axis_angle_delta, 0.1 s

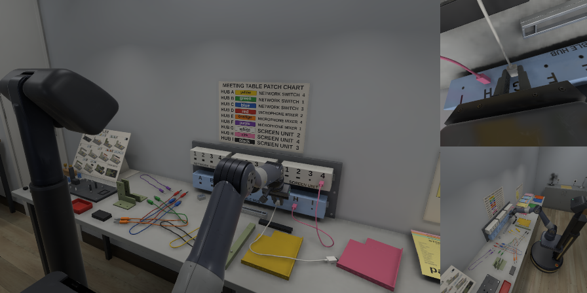R 753 -22 70, 54 0 -84, 1 100 1, 20. Base. Camera -268 -271 640, 85 45 -29, 46 -89 -1

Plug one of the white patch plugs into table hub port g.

position: 0.1 0.0 0.0; rotation: 0.45 -0.71 0.54 0.1; gripper: 0.0
base: 0.0 0.0 0.0
